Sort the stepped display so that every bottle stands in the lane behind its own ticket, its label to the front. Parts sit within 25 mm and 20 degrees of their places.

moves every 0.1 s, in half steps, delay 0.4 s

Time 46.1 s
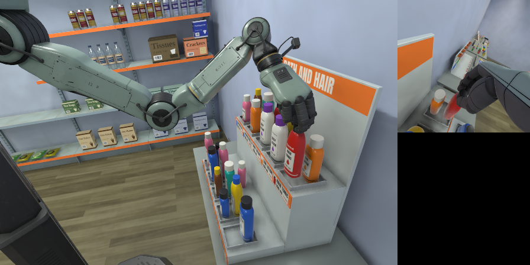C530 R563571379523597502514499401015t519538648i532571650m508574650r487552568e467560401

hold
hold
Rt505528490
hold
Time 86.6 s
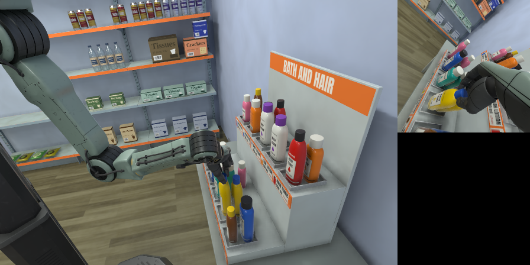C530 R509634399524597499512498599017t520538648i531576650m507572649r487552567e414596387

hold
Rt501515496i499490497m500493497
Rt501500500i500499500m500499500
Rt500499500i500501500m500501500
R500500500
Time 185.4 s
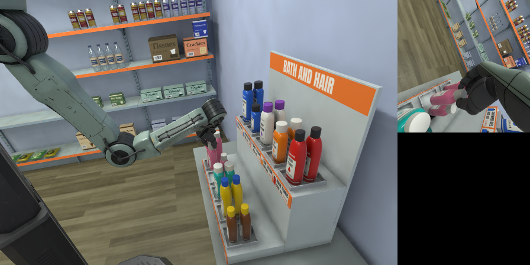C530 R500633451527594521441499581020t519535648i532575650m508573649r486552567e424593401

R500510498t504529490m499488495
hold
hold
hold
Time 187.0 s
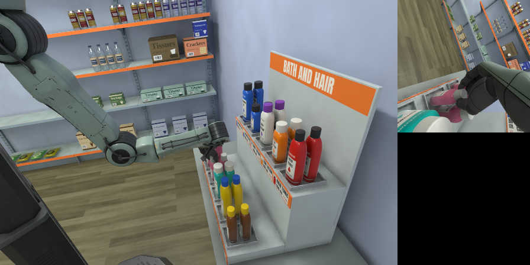C530 R500651454527593524438497578020t519535648i531576650m508573650r486552567e424593402

R500500500i500501500m500501500
R500490500t501500500
R498476500t500497500i500503500m500503500
R496452496500506502500t500494500i500507499m500509499r500499503
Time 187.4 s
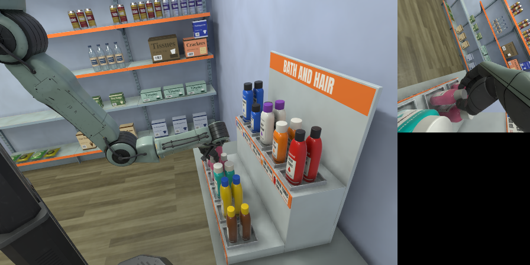C530 R500651454527593524438497578023t519533648i532577650m508575650r486552567e424593402

R495436493500514502500t500491500i499509499m500512499r500499506
R494426495498524504500t501490500i499510500m500512500r500499506
R496426500495532506500t501490500i499510500m500510500r500499507
R498428504497534506500t500490500i500510500m500510500r500499506
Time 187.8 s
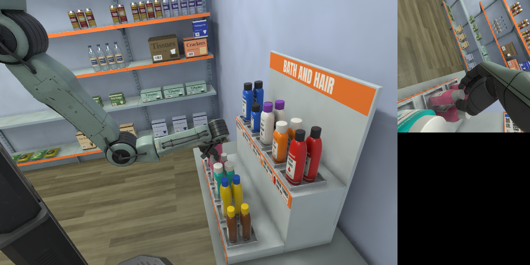C530 R500645453527594523440497580030t519531648i532580650m508578650r486551568e423593401

R498434504497534506500t500489500i500510500m500511500r500498505
R498438504497536506500t500489500i500510500m500511500r500499503
R499438506499536506500t500489500i500511500m500511500
R499440506499532506500t500489500i500511500m500510500
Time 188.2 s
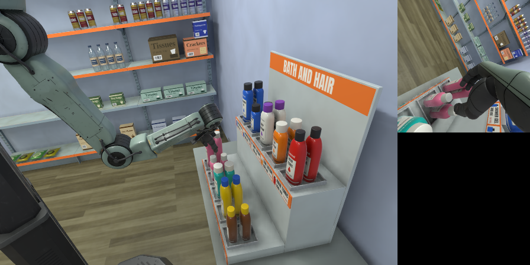C530 R499629453528595515458497591056t519518648i531593650m508593649r486549577e419594401

R499446506499530506500t500493500
R500460504500522504500t500497500
R500476502498514502500
R500488502
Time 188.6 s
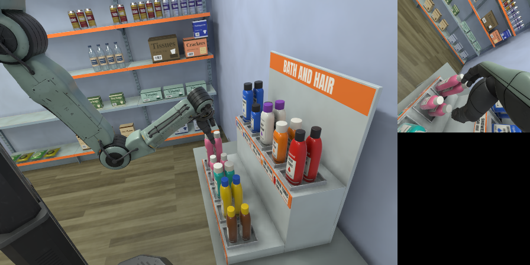C530 R499615453527596507484498599083t519505649i531607650m508607650r486548580e418595401

R500496500500502500500
R500500500
hold
hold
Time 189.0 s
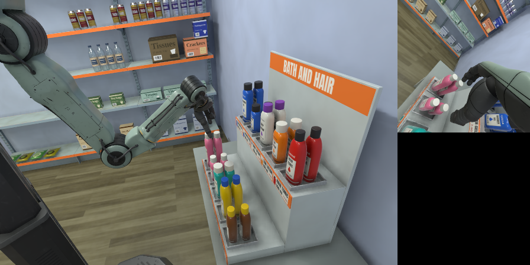C530 R499609454525597503496498600089t519502648i531611650m508610650r486548580e418595402

hold
hold
R500502500
hold
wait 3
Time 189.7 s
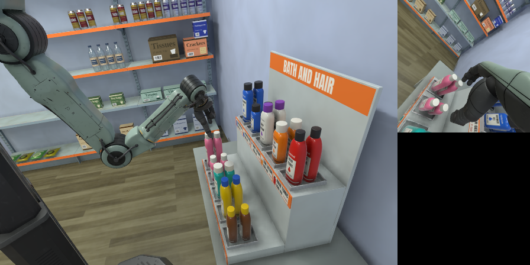C530 R499609454525597503496498600089t519502648i531611650m508610650r486548580e418595402

hold
hold
hold
hold
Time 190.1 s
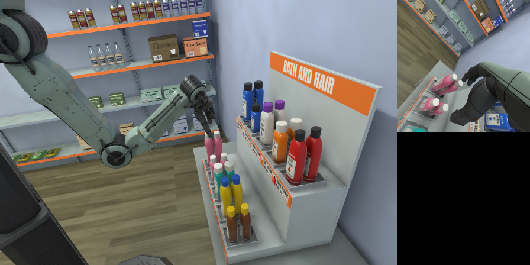C530 R499609454525597503496498600089t519502648i531611650m508610650r486548580e418595402

hold
hold
hold
hold
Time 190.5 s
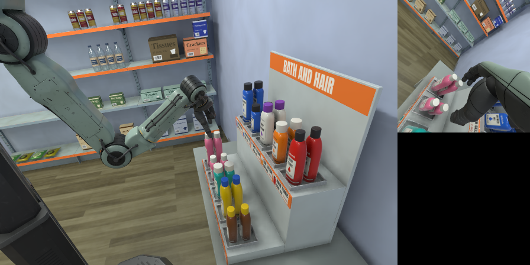C530 R499609454525597503496498600089t519502648i531611650m508610650r486548580e418595402

done
